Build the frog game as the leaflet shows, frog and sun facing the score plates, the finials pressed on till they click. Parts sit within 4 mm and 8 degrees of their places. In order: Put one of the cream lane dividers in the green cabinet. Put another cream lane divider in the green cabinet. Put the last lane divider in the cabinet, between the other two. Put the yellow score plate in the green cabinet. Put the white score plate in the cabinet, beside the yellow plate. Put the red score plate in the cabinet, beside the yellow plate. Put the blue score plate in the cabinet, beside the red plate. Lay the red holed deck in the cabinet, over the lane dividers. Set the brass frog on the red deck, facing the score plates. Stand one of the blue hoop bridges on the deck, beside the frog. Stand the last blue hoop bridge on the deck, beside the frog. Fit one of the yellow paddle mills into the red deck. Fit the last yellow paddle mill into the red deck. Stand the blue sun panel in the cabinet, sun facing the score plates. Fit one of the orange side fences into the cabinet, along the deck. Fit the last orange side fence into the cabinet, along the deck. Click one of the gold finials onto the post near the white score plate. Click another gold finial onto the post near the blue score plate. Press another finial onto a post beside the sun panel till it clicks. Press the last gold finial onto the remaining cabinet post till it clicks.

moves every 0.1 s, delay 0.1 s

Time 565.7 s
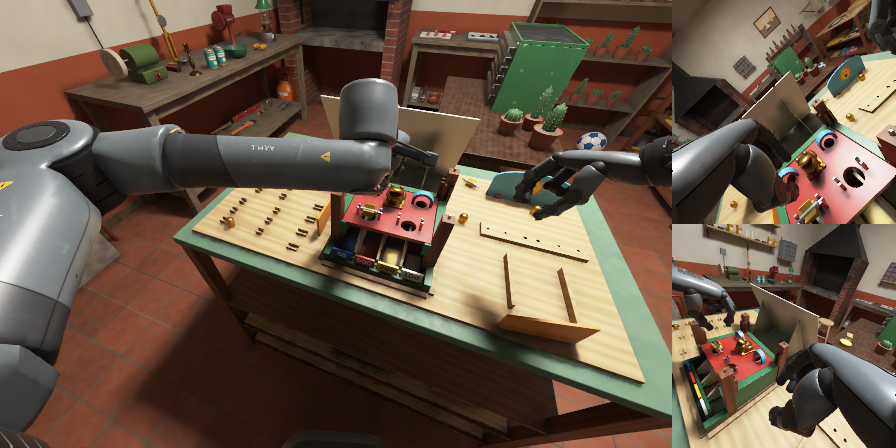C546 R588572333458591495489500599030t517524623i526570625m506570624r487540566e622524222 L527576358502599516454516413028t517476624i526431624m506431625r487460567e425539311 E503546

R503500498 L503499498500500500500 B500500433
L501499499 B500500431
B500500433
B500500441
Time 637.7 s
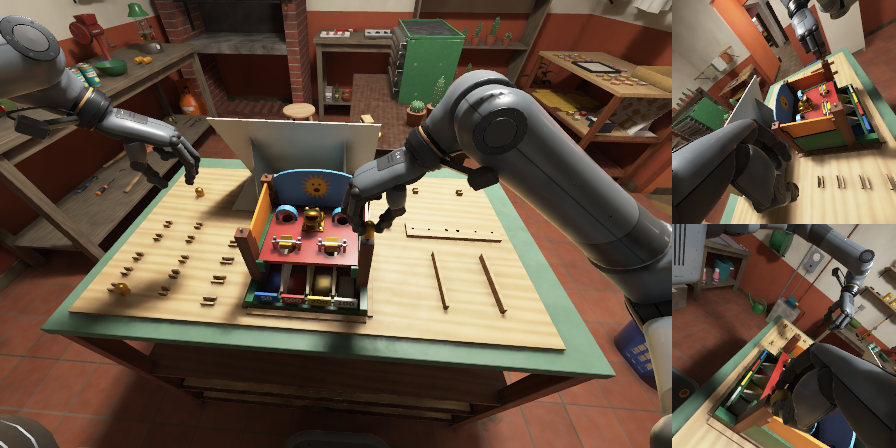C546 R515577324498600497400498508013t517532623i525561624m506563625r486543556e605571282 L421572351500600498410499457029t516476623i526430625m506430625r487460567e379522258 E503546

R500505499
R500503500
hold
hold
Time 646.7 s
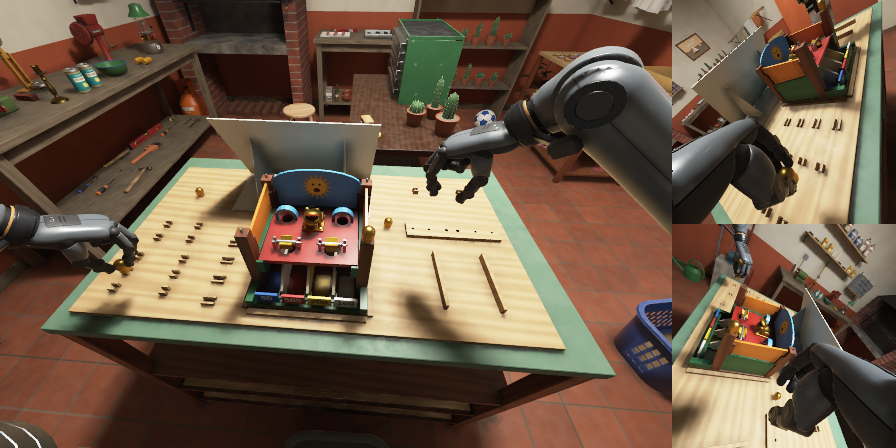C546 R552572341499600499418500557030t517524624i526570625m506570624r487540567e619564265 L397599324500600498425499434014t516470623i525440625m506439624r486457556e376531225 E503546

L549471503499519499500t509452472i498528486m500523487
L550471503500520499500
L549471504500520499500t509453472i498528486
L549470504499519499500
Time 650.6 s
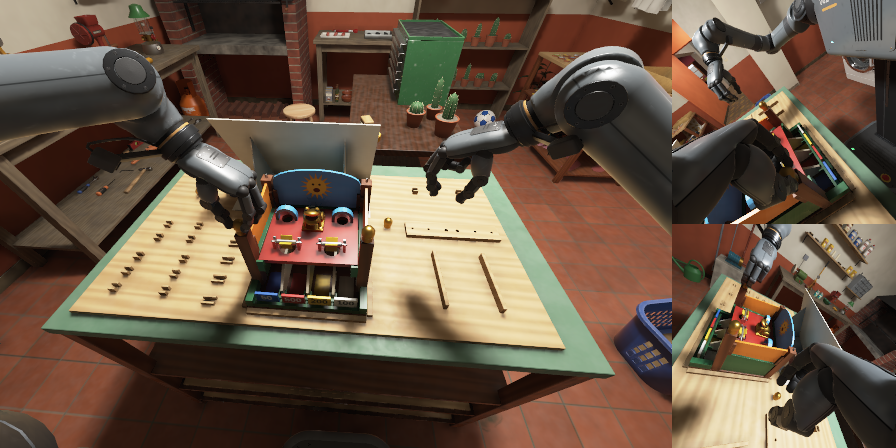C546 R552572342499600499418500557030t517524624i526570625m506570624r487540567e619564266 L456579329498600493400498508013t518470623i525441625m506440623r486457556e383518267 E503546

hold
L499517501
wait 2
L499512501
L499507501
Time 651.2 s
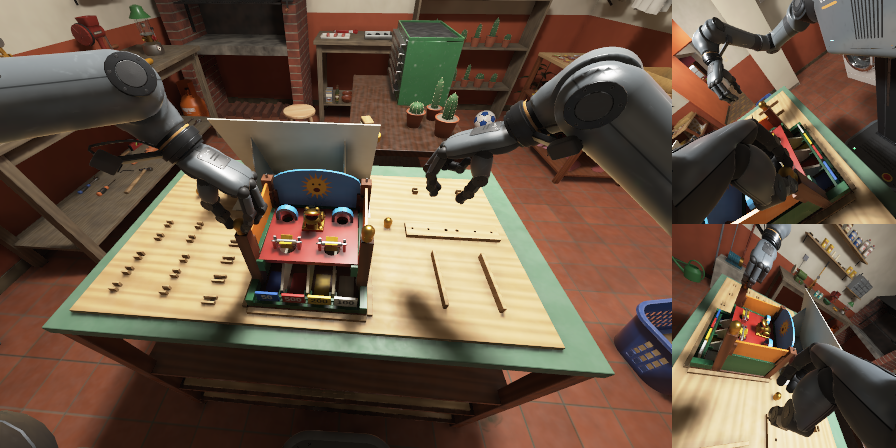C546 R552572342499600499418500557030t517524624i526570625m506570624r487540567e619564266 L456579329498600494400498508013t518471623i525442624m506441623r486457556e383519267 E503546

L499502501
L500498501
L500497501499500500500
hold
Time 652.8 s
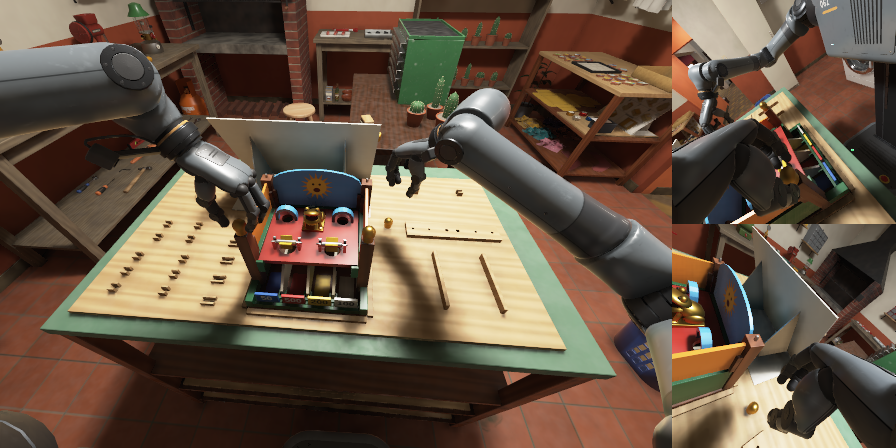C546 R539595372499600498452501588036t517521624i526573625m506573625r487540567e603573283 L456578328498600491400498508034t517479623i526428624m506430624r487458561e383518266 E503546

R496542508501504501500 L500498499r500501504
R498538504 L500485499i500501501r500501503
R500532502500501500500 L500471502500498500500t500498500i500502500m500501500r500501502
R500518500 L499464512501491500500t500496500m500502500e502491496
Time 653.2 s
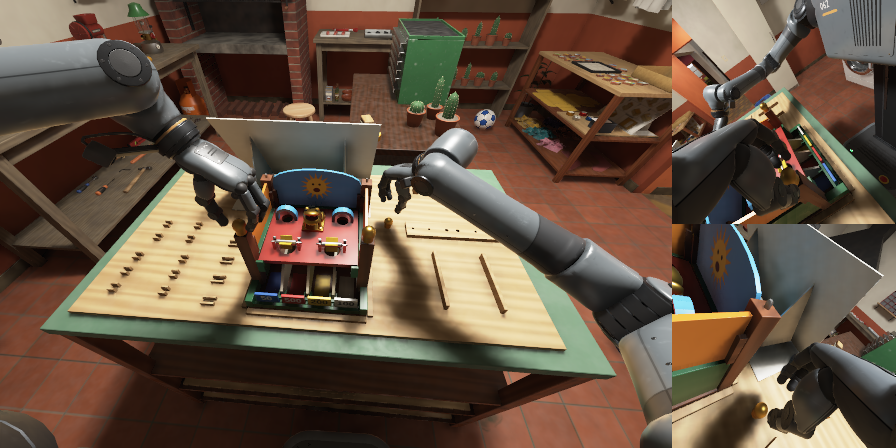C546 R538612375499600499457500590036t517521624i526573625m506573625r487540567e601580282 L456574328498600491400498508033t517478623i526428625m506429624r487460566e383517265 E503546

L498465523502482500500t501483497i499508498m500508498r500500498
R500501499 L497472531503477500500t500498500i500502500m500501500r500499500
L497479535504474500500t500504501i500499501m500498501r500500501
L497485533504476500500i500496501
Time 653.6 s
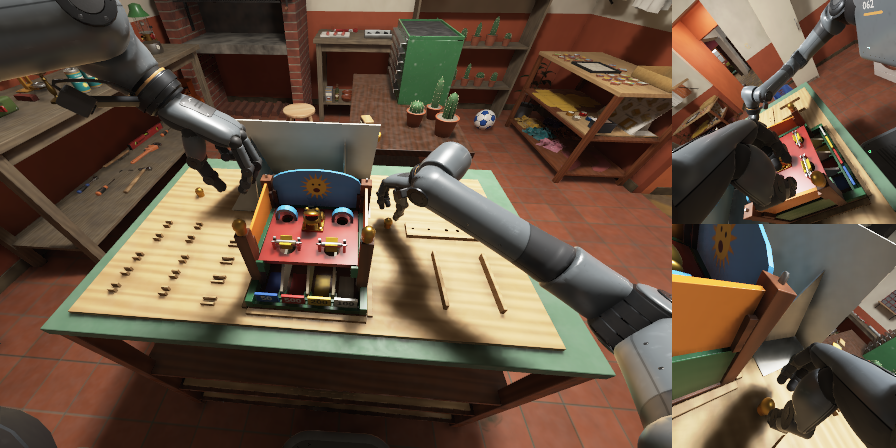C546 R538616375499600499457500590036t517521624i526573625m506573625r487540567e600581282 L455562337499600494401498485017t517468622i525434624m506434623r487460565e384515265 E503546

L498488527503480500500
L498493515502488500500
L499498504
L500500500
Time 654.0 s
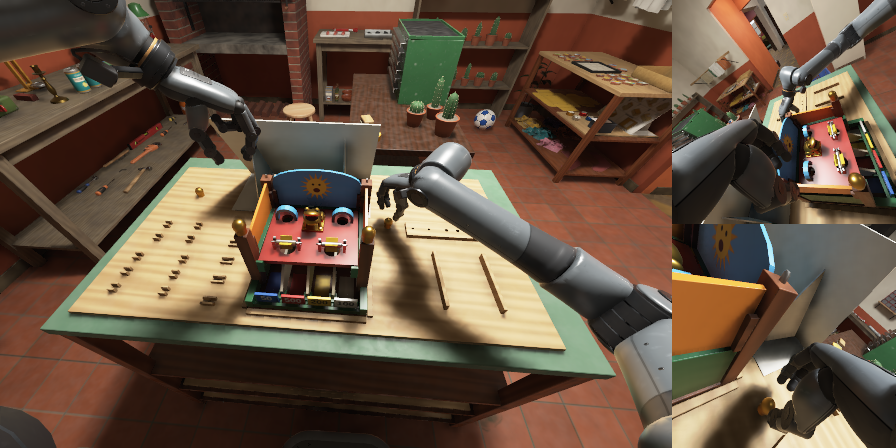C546 R538616375499600499457501590036t517521624i526573625m506573625r487540567e601581281 L454556348500600497409499458030t517476624i526430625m506430625r487460567e385514266 E503546

hold
R500501500
R500510499501500499500
R500519497
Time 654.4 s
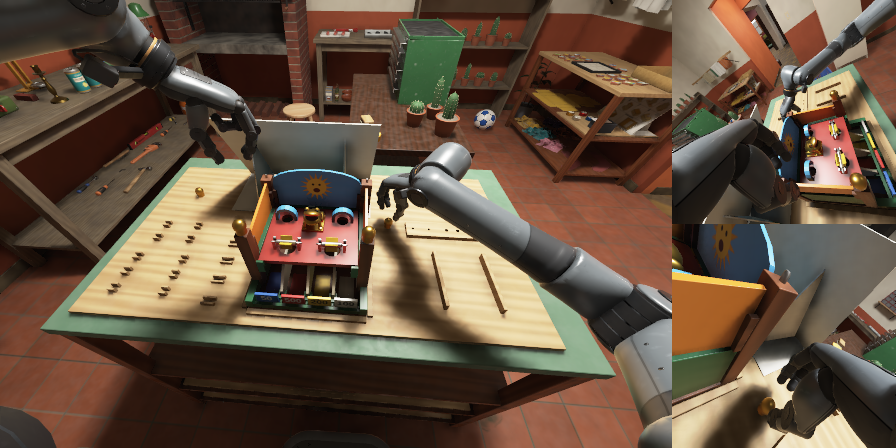C546 R538617375500600500457500590036t517521624i526573625m506573625r487540567e601581281 L455556349500600498410499457030t517476624i526430625m506430625r487460567e385514266 E503546

R500521497
R500518499
R500512499
hold
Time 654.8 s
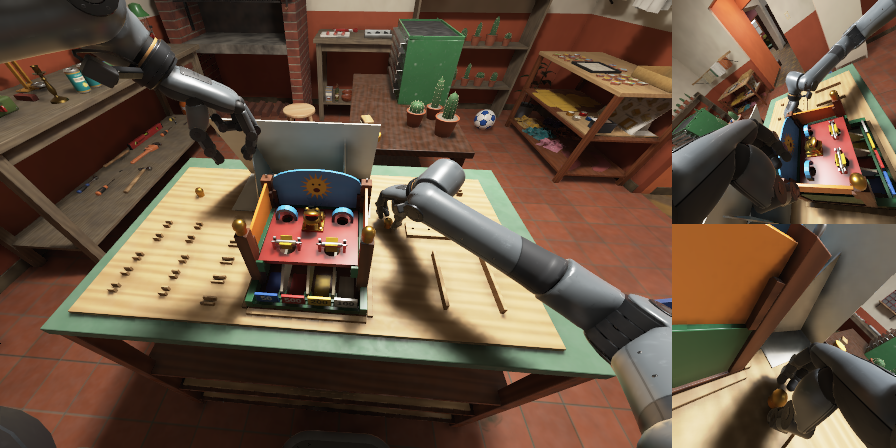C546 R538625374500600500457500590036t517521624i526573625m506573625r487540567e600584279 L455556348500600498410499457030t517476624i526430625m506430625r487460567e385514266 E503546

hold
Rt500504500i500496500m500497500
R500500500500501500500t500506500i499494500m500495500
Ri499494500m500495500
Rt500505500i499494500m500495500
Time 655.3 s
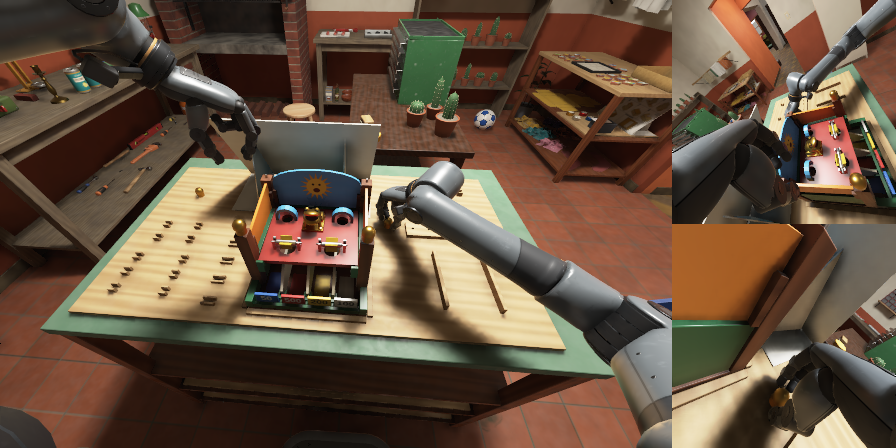C546 R538625374500600500458500591026t517526624i525568625m506569625r487540567e600585279 L455556348500600498410499457030t517476624i526430625m506430625r487460567e385514266 E503546

Rt500504500i499494500m500495500
Rt500504500i499494500m500495500
Rt500499500i500498500m500495500
Rt500499500i500499499m500495500
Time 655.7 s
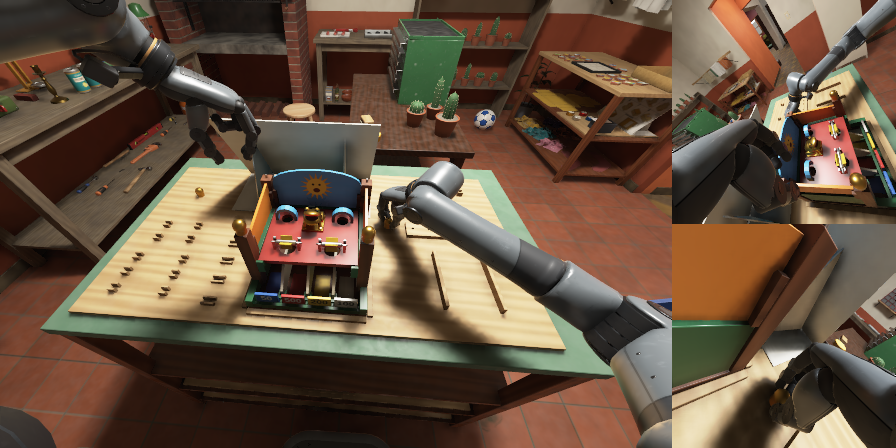C546 R538625374500600500458500591019t517528624i525563625m506563625r487540567e600585279 L455556348500600498410499457030t517476624i526430625m506430625r487460567e385514266 E503546

Rm500495500
Rt502521494i499488497m500493497r500500498
Rt504537485i498481493m500487492r500500497
Rt504535486m500488493r500500497
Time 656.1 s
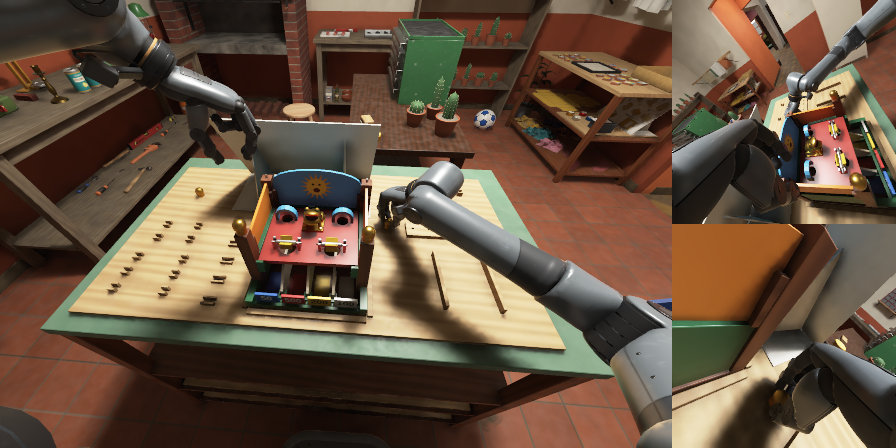C546 R538625374500600500458500591016t517528624i525561625m506561625r487540566e600585279 L455556348500600498410499457030t517476624i526430625m506430625r487460567e385514266 E503546

R500499500t505537483i498480492m500484492r500500497
R500493500r500500497
R500488500m500484492r500500497
R500485500t507535484r500500497
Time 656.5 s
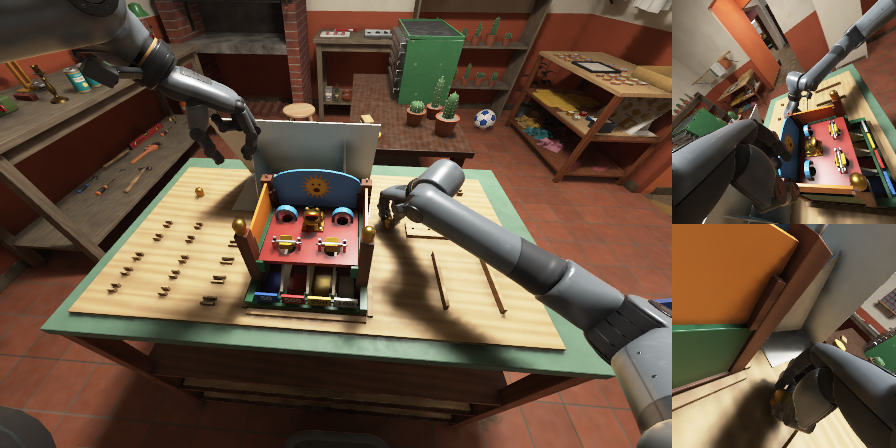C546 R538623374500600500458500591014t515531623i525561625m506561624r487540562e600584279 L455556348500600498410499457030t517476624i526430625m506430625r487460567e385514266 E503546

R500486500
R500490500r500501497
hold
hold
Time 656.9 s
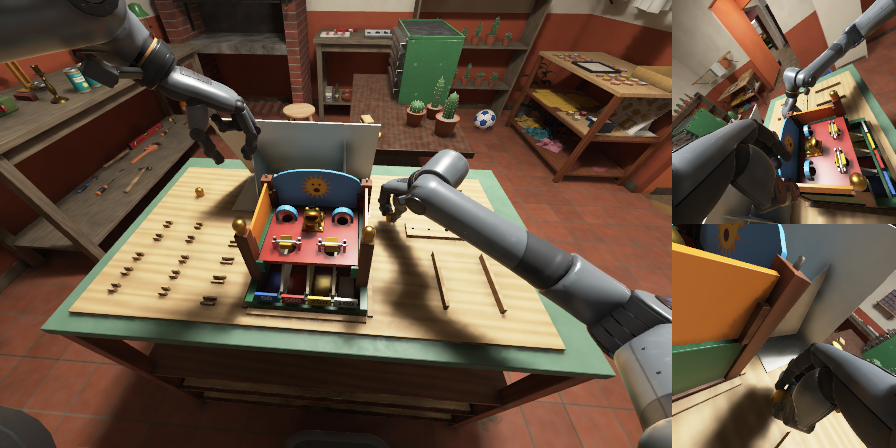C546 R538619374500600500458500591014t516531623i525561625m506561624r487541558e601582280 L455556348500600498410499457030t517476624i526430625m506430625r487460567e385514266 E503546

Ri498479491r500501499
R500498500
R500485500
R500468500r500501499
R500453500t507537482i498478490m500482490e504479509
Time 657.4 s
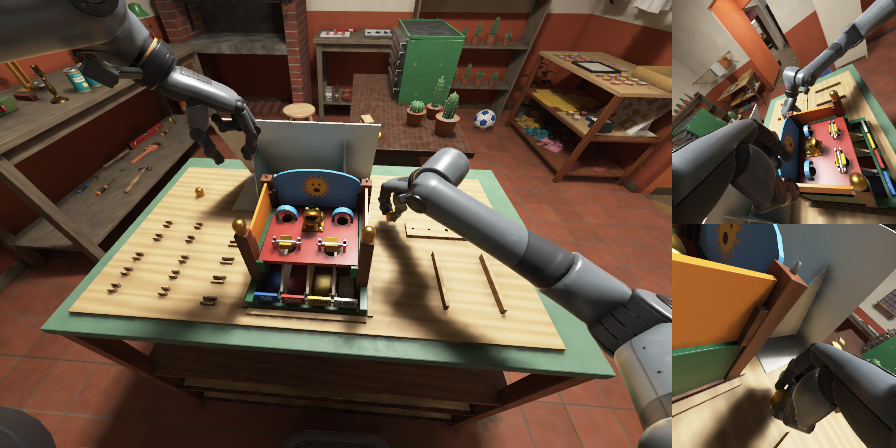C546 R538614374500600500458500591014t516531623i525561625m506561624r487542557e601580281 L455556348500600498410499457030t517476624i526430625m506430625r487460567e385514266 E503546

R500444499t507535484i498479491m500484491
R499440499t508537483i498478491m500483491
R499441499
R497441498500502500500t507535484i498479491m500484492
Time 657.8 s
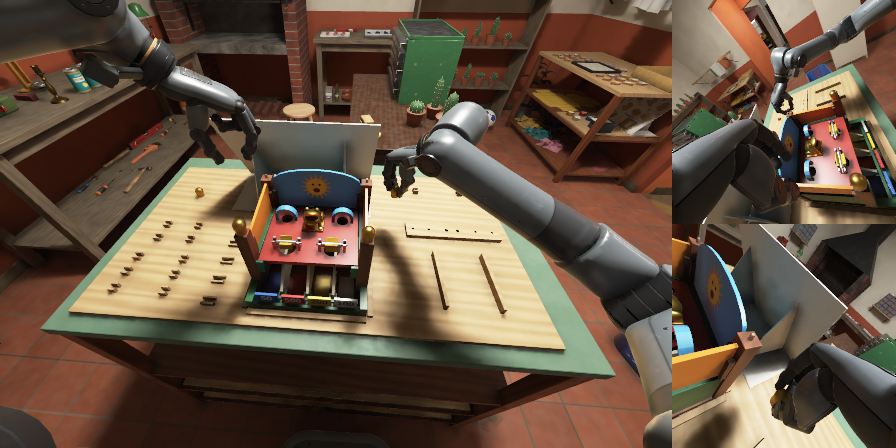C546 R537590374500600500458500591014t516530623i525561625m506561624r486543556e602570286 L455556348500600498410499457030t517476624i526430625m506430625r487460567e385514266 E503546

R492444497500506500500
R481460492500515502500
R470477487501523503500
R465490485501527503500t507538482i498478490m500483491
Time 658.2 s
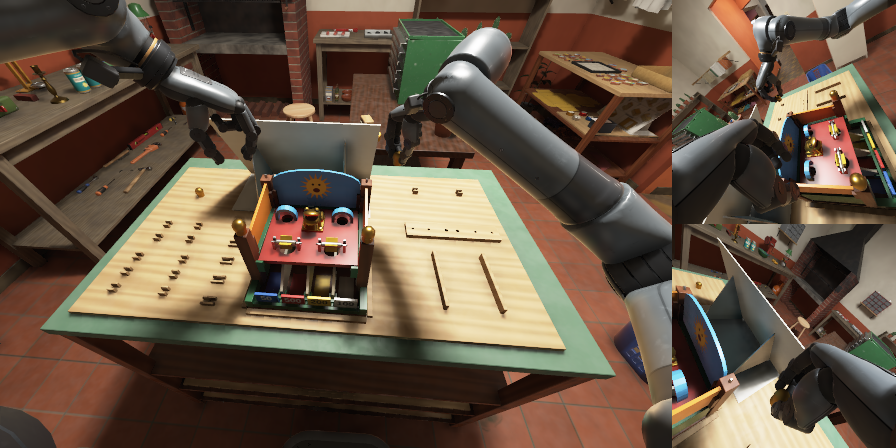C546 R532570372498600500473499596014t516530623i525561625m506561624r486543556e597563293 L454556348500600498410499457030t517476624i526430625m506430625r487460567e385514266 E503546

R465499486501527503500t508542479i498475489m500481490
R475512489500520503500t509545474i498473487m500479488
R486521494500511502500t509547472i498472486m500478487
R495517498
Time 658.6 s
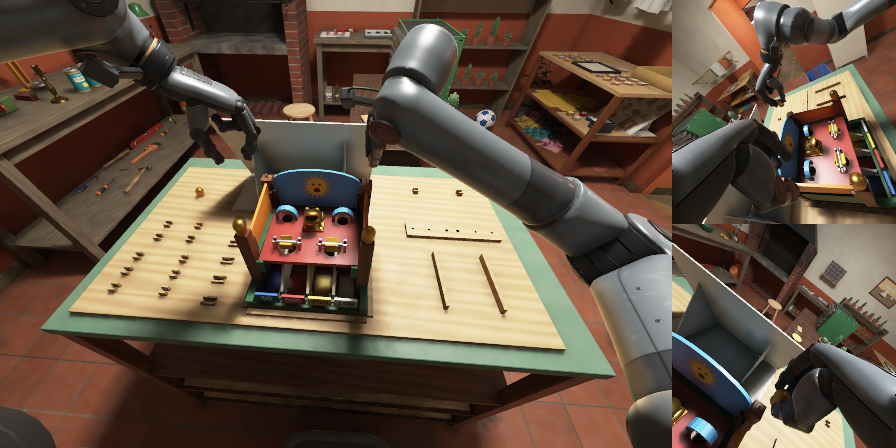C546 R519572367495600503506497600014t516531623i525561625m506561624r486543556e590565297 L455556348500600498410499457030t517476624i526430625m506430625r487460567e385514266 E503546

R499506499500501500500
Rt509544475i498473487m500479488
Rt508539481i498476489m500482491r500501499
Rt507534485i498478491m500484493
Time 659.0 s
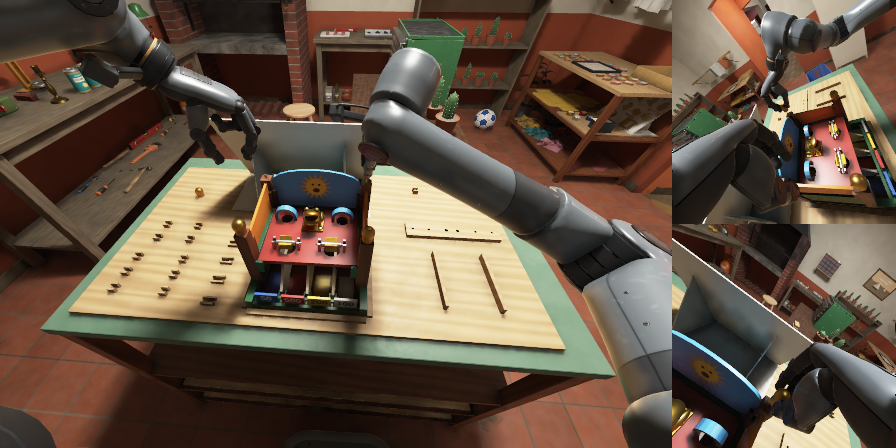C546 R518575367495600503509497600014t516531623i525561625m506561624r486543556e589566297 L455556348500600498410499457030t517476624i526430625m506430625r487460567e385514266 E503546

Rm500484492
hold
hold
hold
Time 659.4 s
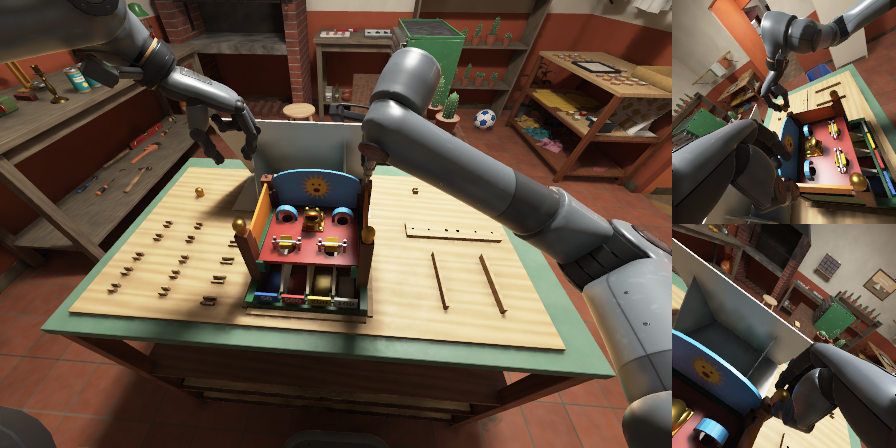C546 R518575367495600503509497600014t517530623i525561625m506561624r486544556e589566297 L454556348500600498410499457030t517476624i526430625m506430625r487460567e385514266 E503546

R500504500502500501500e505501497
R500508500503501502500
R501508500
R501506500501500501500
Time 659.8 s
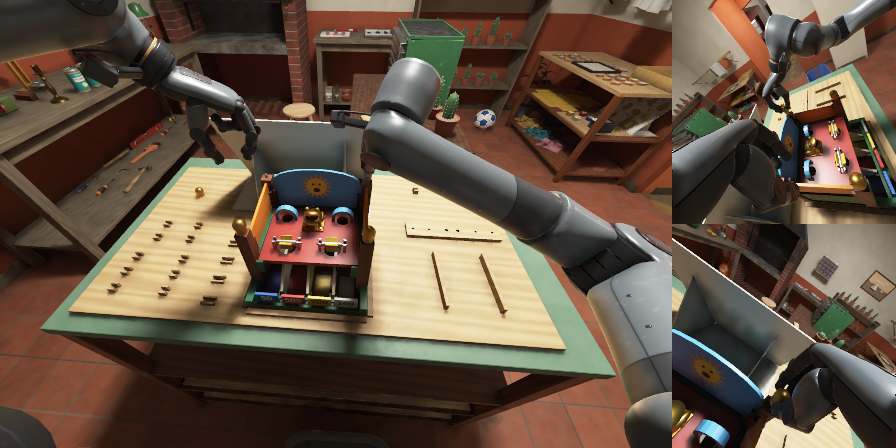C546 R518577367493600506510495599014t517530623i525561625m506561624r486544556e591567295 L454556348500600498410499457030t517476624i526430625m506430625r487460567e385514266 E503546

R500506500
R499506500
hold
R500501500
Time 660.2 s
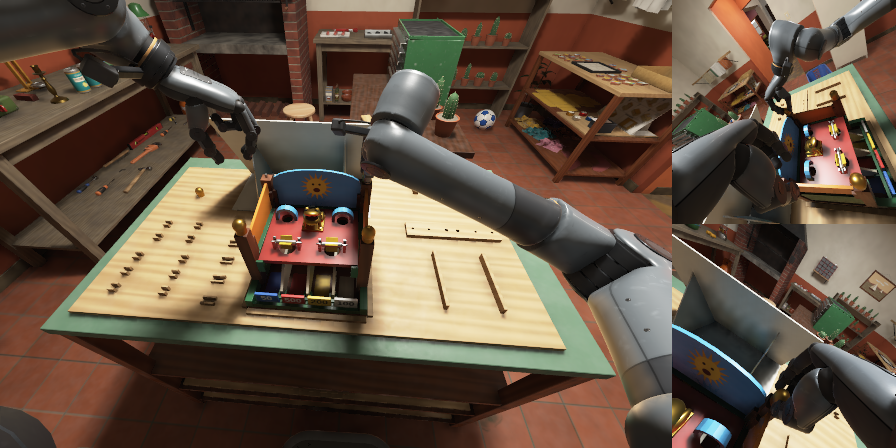C546 R518579367493600506509494599014t517530623i525561625m506561624r486544556e591568295 L455556348500600498410499457030t517476624i526430625m506430625r487460567e385514266 E503546

hold
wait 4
R500504500
R500508500
R500512500t507537483i498476489r500499501
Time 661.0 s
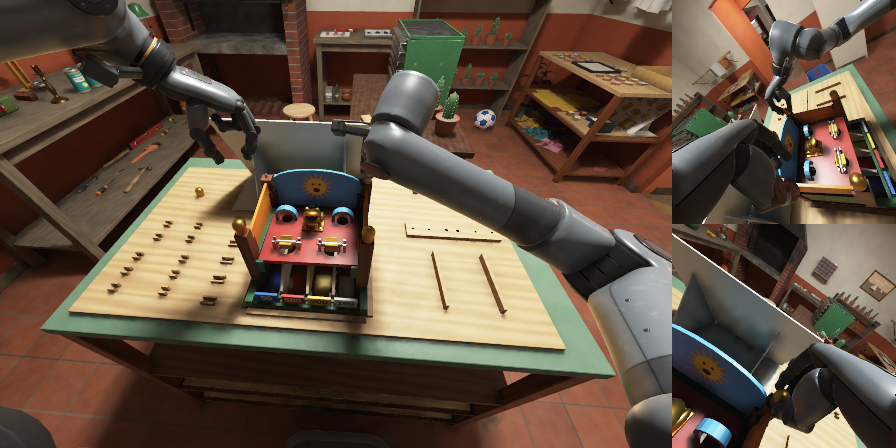C546 R518580367492599507509494599014t517530623i525561625m506561624r486544556e591569295 L455556349500600498410499457030t517476624i526430625m506430625r487460567e385514266 E503546

R500516501t507541479i498474488m500482491
R500520501t508545475i498472486m500480489
R500523501t507547472i498473487m500478488
hold
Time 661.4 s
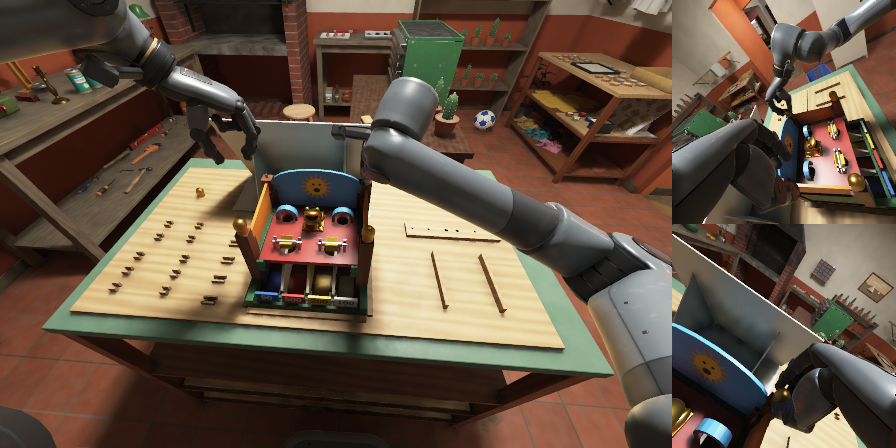C546 R518580368492599508509492599013t517531623i525561625m506561624r486543556e592569295 L455556349500600498409499457030t517476624i526430625m506430625r487460567e385514267 E503546

R501523502
hold
hold
R501516502
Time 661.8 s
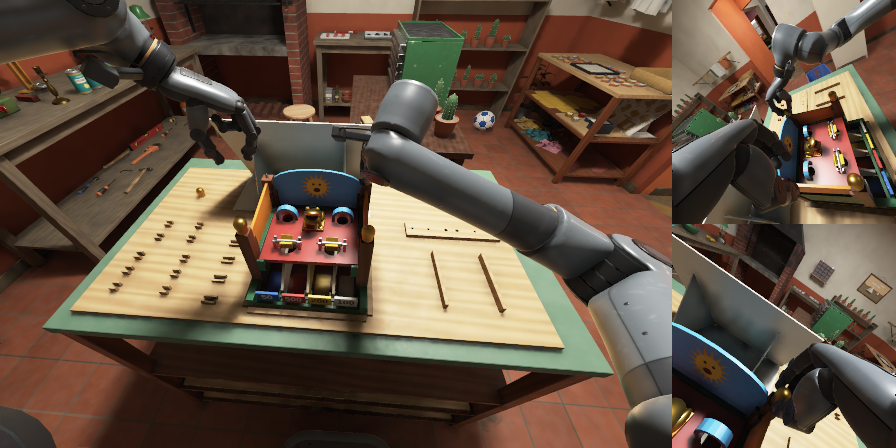C546 R518581368492599509509492599013t516532622i525562625m506562624r486543556e592570295 L455556349500600498410499457030t517476624i526430625m506430625r487460567e385514268 E503546

R501510502
R501504502
R501499502
R501498502
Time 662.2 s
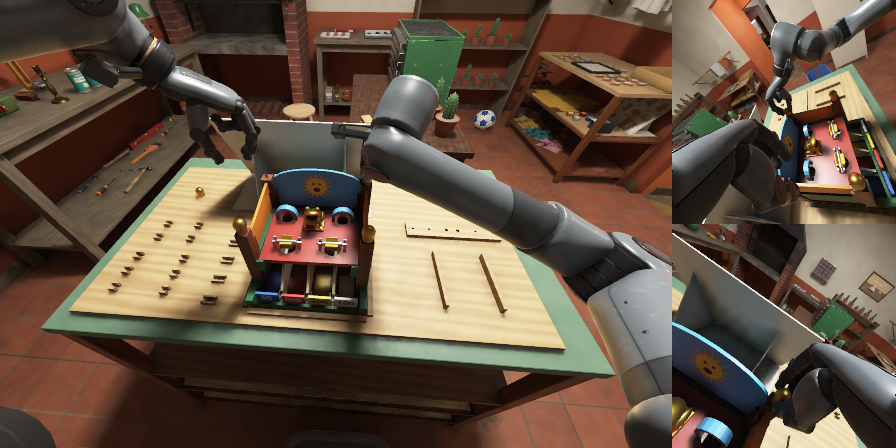C546 R518580367493599507509494599013t516532623i525562625m506562624r486543556e591569295 L455556349500600498410499457030t517476624i526430625m506430625r487460567e385514266 E503546

R501498501
hold
hold
R501497501
R501496501
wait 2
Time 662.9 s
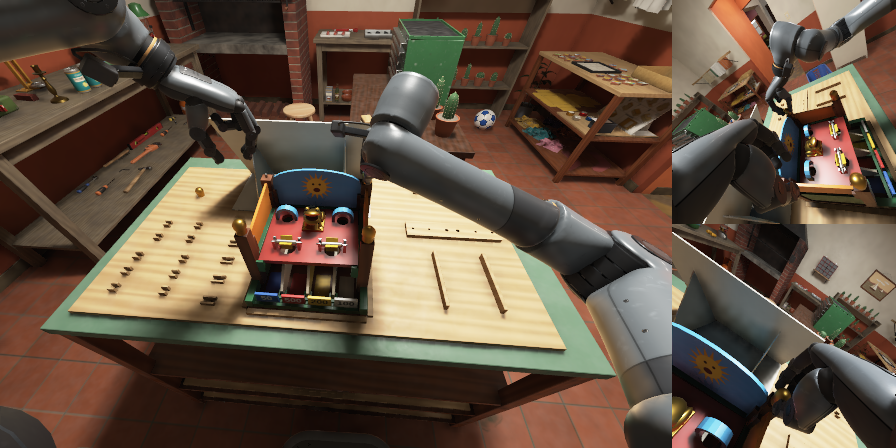C546 R518580367493600506509495599014t515532623i525562625m506562624r486543556e591569294 L455556348500600498410499457030t517476624i526430625m506430625r487460567e385514266 E503546

hold
Rt504526490i499485495m500488495 L493497506501495500500t500503500i500497500m500497500
Rt501500500i500499500m500499500 L484496514501488500500
Rt500499500i500501500m500501500 L473505525502481499500
Rt500499500i500502500m500502500 L464517534503474499500
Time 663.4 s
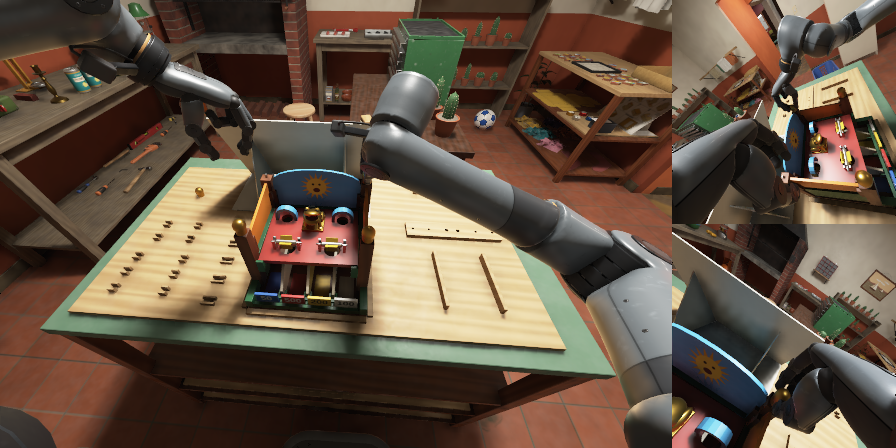C546 R518580367493600506509495599017t516529623i525563625m506562625r486543556e591569295 L450556353500600499415500447035t517479624i526427625m506428625r487460567e384515265 E503546

Rt500500499i500502499m500502499 L459523539504471499500e497504497
Rt500499499i500502499m500503499 L459525539504471498500
Rt500493500i501507500m500508500r500499504 L459524539504471499500
Rt501492500r500499505 L459525539504470499500
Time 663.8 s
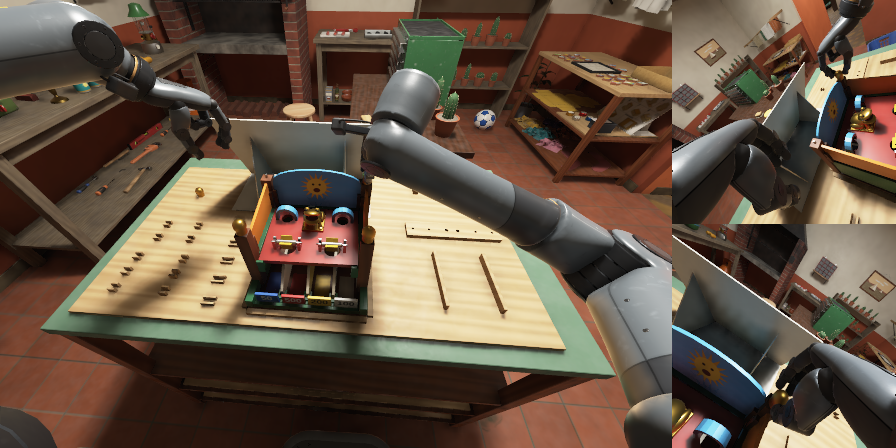C546 R518579367493600506509494599021t516527623i525565625m506565624r486543556e591568295 L435564368502600504440504420036t517479624i526427625m506427625r487460567e383517265 E503546

Rt501495501m500504501r500499505 L459524540504470499500
Rt501499501r500499505 L460524540504471499500
Rt500501500r500499505 L460525539504471499500e509503522
R500498500r500499504 L459526539504471499500e512504525
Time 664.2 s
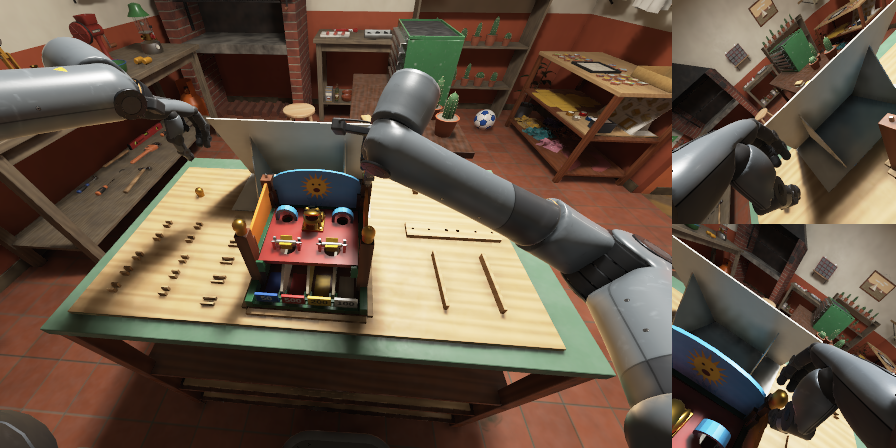C546 R518579367493600506509494599034t517521624i526571625m506571625r487541562e591568295 L417574385501600508480508402036t517479624i526427625m506427625r487460567e385519271 E503546

R501486500t500501500 L461527538505472499500
R504474497500498501500i500499500 L464530535504473500500
R519477486498492505500t501505499i500496499m500497499e522495487 L469536530503477500500
R537488475496485509500t500501500i500499500m500499500 L475541524503482500500
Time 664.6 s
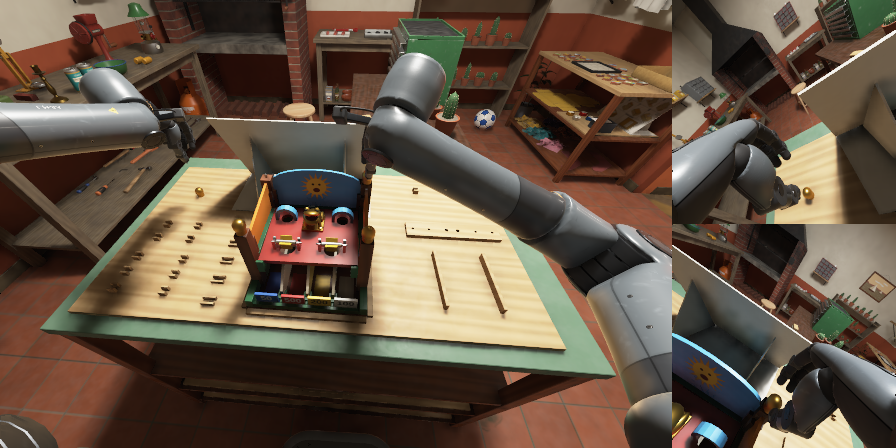C546 R520572366491599506506495600032t517522624i526571625m506571625r487540566e595566293 L399588402497599513525513404036t517479624i526427625m506427625r487460567e393524286 E503546

R548496469495480512500 L484544517503487500500
R550499467495479513500 L491545511502491500500
R549501466494479513500 L494543506501495500500e509521515
R545502468494480512500 L496538502501498500500
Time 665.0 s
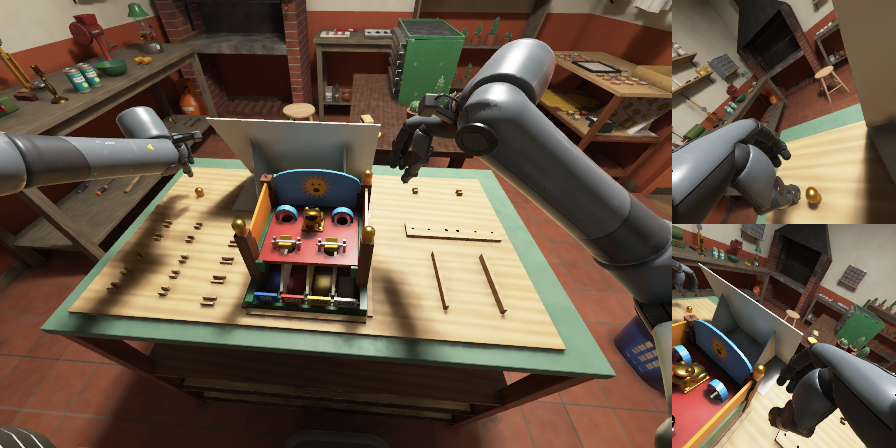C546 R538570352473596494479500598030t517523623i526570625m506570625r487540566e612572273 L391607409495599515542516410036t517479624i526427625m506427625r487460567e397534295 E503546

R537504474496483510500 L498523500
R527507481497488508500 L500508500
R515506490498494504500
hold
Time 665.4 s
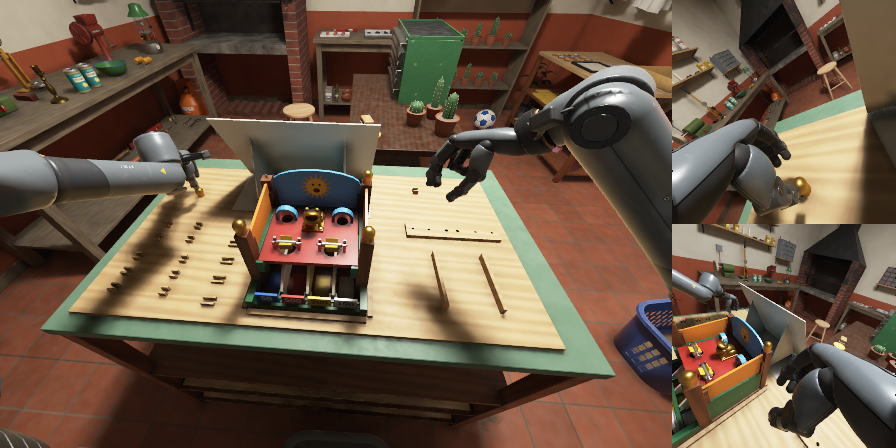C546 R552572342462591483459500591030t517523623i526570625m506570625r487540566e617577261 L391615410495599516542516411036t517479624i526427625m506427625r487460567e398538296 E503546

R500500500499499500500
hold
hold
hold
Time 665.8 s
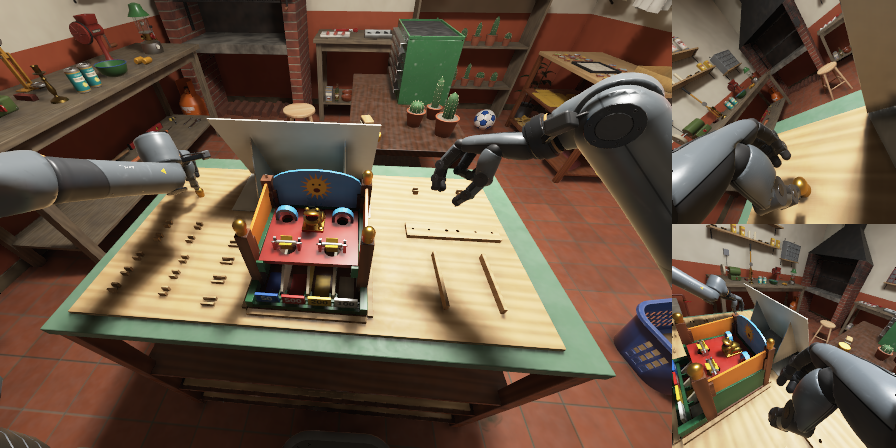C546 R553572342462591482457501590030t517523623i526570625m506570625r487540566e617577261 L391615410495599516542516411036t517479624i526427625m506427625r487460567e398538296 E503546

hold
hold
R500500500 L501508498500500502500
L502516497501500503500
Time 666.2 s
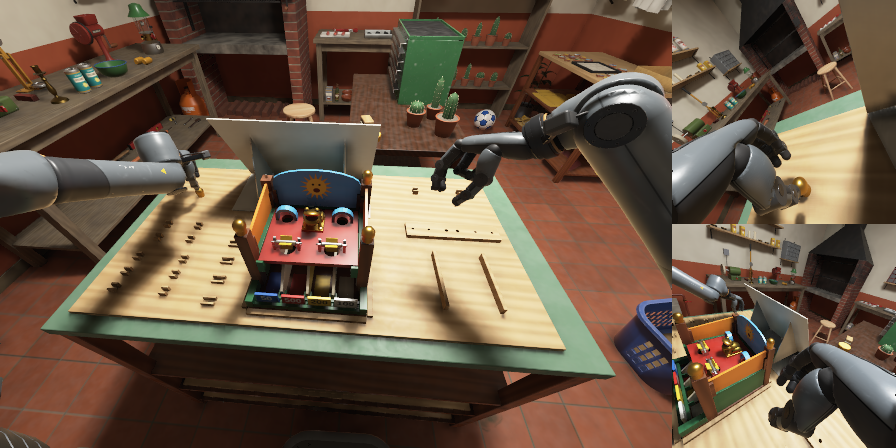C546 R553572342462591482457501590030t517523623i526570625m506570625r487540566e617577261 L391615410494599516542517411036t517479624i526427625m506427625r487460567e398538296 E503546

L502520498
L501517499
L500510500
hold
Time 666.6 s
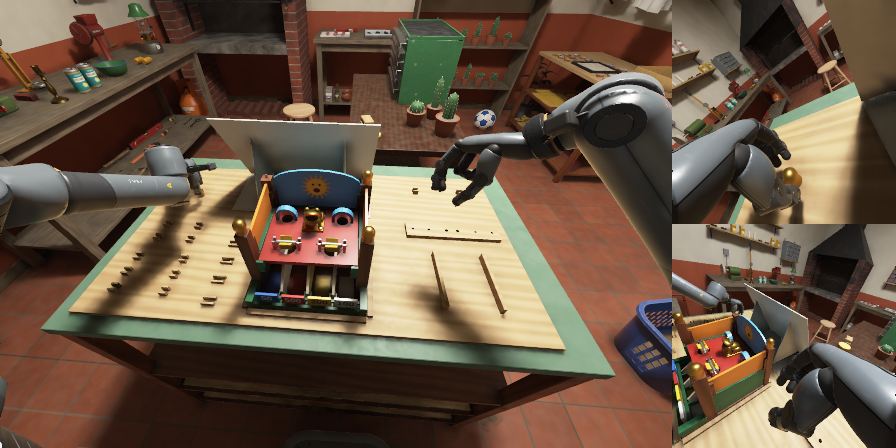C546 R553572342462591482457501590030t517523623i526570625m506570625r487540566e617577261 L392623409492598516542518411036t517479624i526427625m506427625r487460567e398542296 E503546

hold
Lt500496500i500503500m500503500
Lt500494500i499505500m500505500
L500500500i499505500m500505500
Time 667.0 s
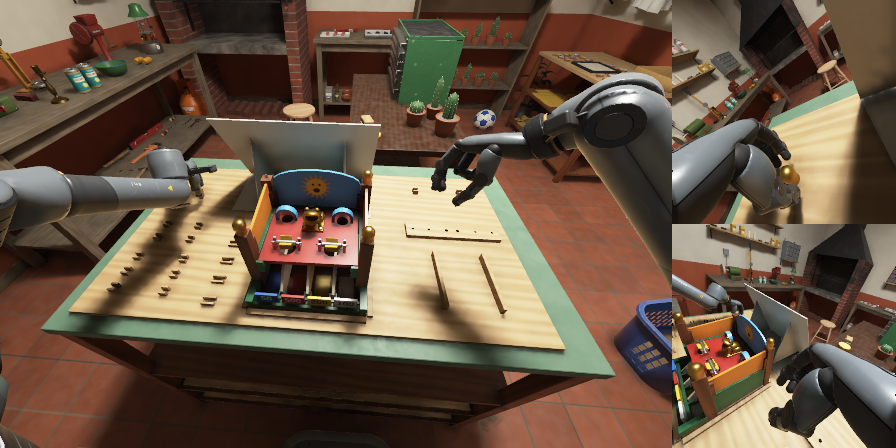C546 R553572342462591482457501590030t517523623i526570625m506570625r487540566e617577261 L392623409492598516542518411030t517476624i526429625m506430625r487460567e398542297 E503546

Lt500495500i499506500m500506500
Lt500496500i499506500m500506500
Li499506500m500506500
Lt500496500i499506500m500506500
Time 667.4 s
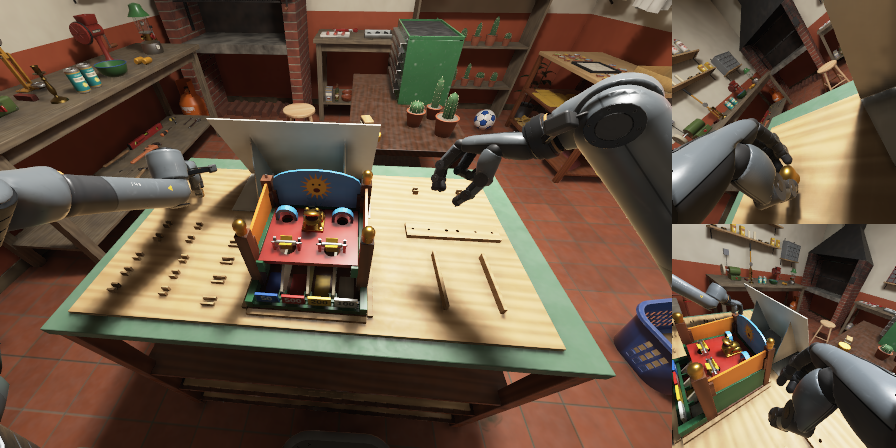C546 R553572342462591482457501590030t517523623i526570625m506570625r487540566e617577261 L392623409492598516542518411019t517471624i525436625m506436625r487460567e398542297 E503546

Lt500501500m500500499
Lt502481494i499509497m500508496r500500498
Lt505463483i499517492m500517491r500500497
L500500500t505459480i498519491m500518491
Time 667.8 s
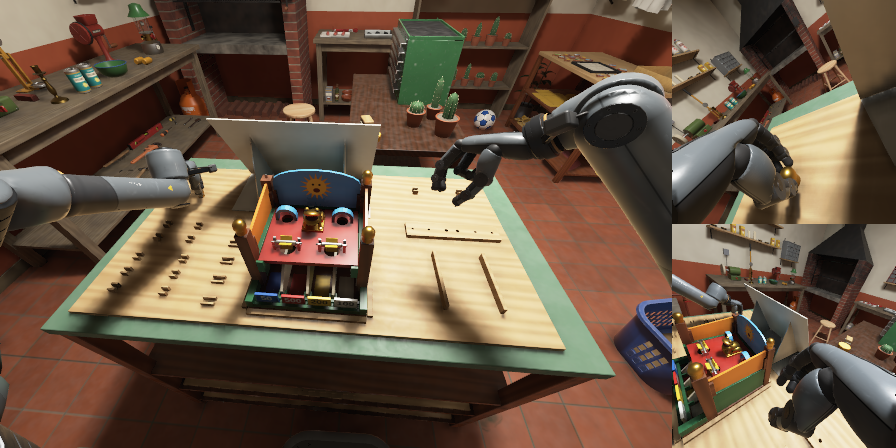C546 R553572342462591482457501590030t517523623i526570625m506570625r487540566e617577261 L392623409492598517542518411013t517469623i525439625m506439624r487460565e398542297 E503546

L500494499t504466484i499517492m500516492r500500497
L500489500t505467485i499518493m500518491r500500497
L500485500m500520490r500500497
L500486499r500500497
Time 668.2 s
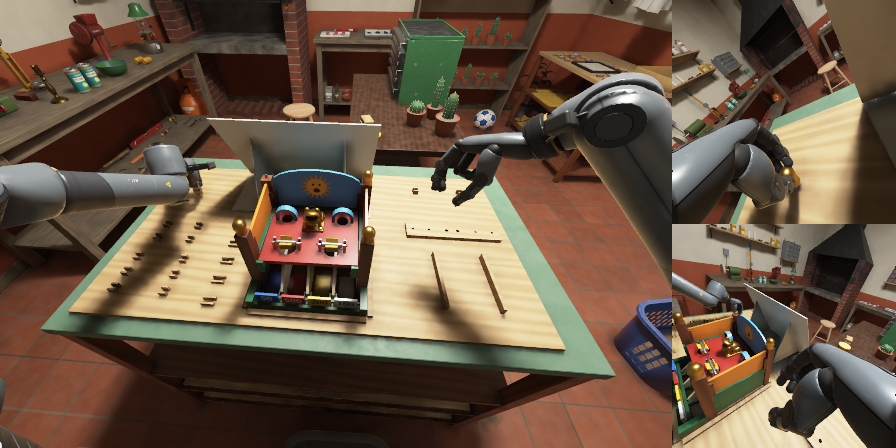C546 R553572342462591482457501590030t517523623i526570625m506570625r487540566e617577261 L392619409492598516542518411011t516467622i525441624m506438625r487460562e397540296 E503546

L500491499
Lr500500497
hold
hold
L503484497r500499499e499488498
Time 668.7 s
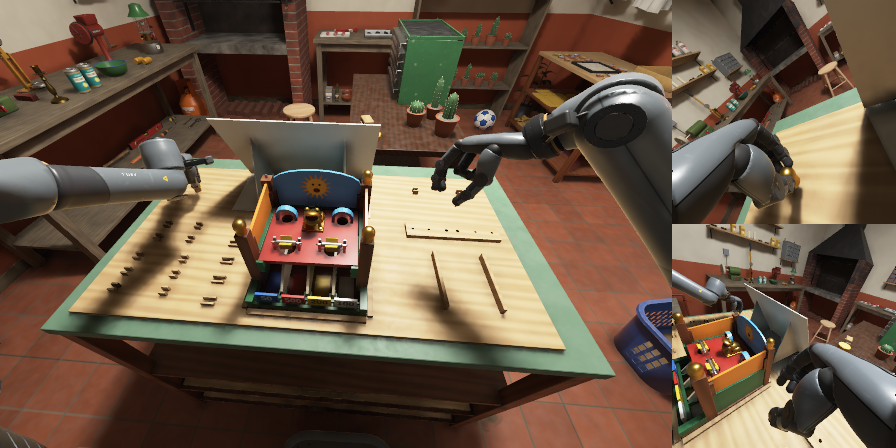C546 R553572342462591482457501590030t517523623i526570625m506570625r487540566e617577261 L392617409492598516542518411011t516467622i525441624m506438625r487460558e397539295 E503546

L508470492500501500500e494479490
L520465480501504500500t507466484i499518493m500521489r500499499e485477479
L531470468501507500500t507468485i499516493m500520489r500499499e480478471
L537472462501508500500t507466483i499518492m500521488r500499499e480481468
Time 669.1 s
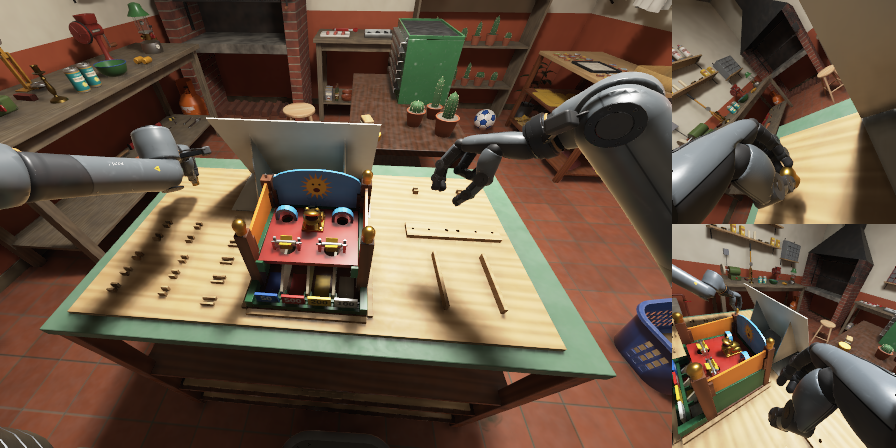C546 R553572342462591482457501590030t517523623i526570625m506570625r487540566e617576261 L398606403493598518538519410011t516467622i525441624m506438625r487459557e391529286 E503546

L538474461501508500500t507462479i498520491m500523487r500498499e483484469
L539475462501509500500t508458475i498522489m500525485
L539475463501509499500t508456474i498524489m500526484
L541474465500509499500
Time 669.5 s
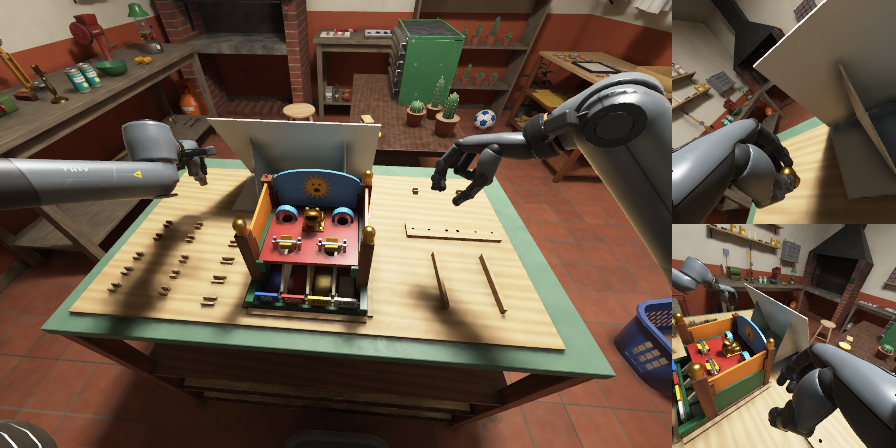C546 R553572342462591482457501590030t517523623i526570625m506570625r487540566e617577261 L412596388494598520528521406010t516466622i525441624m506438625r486457556e385525276 E503546

L542472469500509499500t509457474
L545470475501510499500
L547468481501511499500
L548466488501512499500e506488502
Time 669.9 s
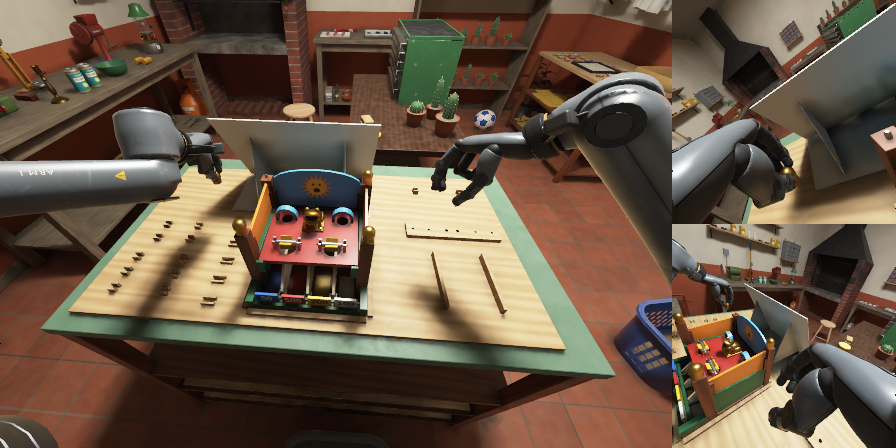C546 R553572342462591482457501590030t517523623i526570625m506570625r487540566e617577261 L430584375499597523516523404010t516466622i525441624m506438625r486457556e382522268 E503546

L548466493501512499500t508459476i498522489
L548468495501512499500t508463480i498520491m500524486
L546475496501511499500t507469486i499517493m500521489
L531498498500507499500
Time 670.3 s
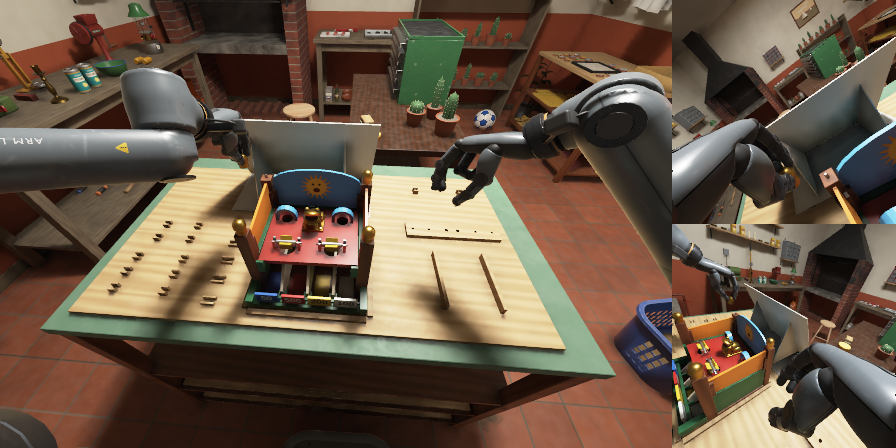C546 R553572342462591482457501590030t517523623i526570625m506570625r487540566e617576261 L454568371505597524497524403010t517466622i525441624m506438625r486457556e386516272 E503546

L514520500500503499500
L503520500t506466483i499518492m500521488
Lt505468485i499516493m500519489
hold
